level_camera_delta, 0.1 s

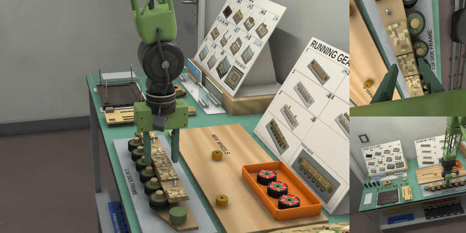R -28 528 997, 0 100 0, -97 0 -25, 50. Base. Camera 580, 0 39 92, 100 0 0

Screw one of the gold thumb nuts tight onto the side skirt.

R508485492500496500500 B500500500
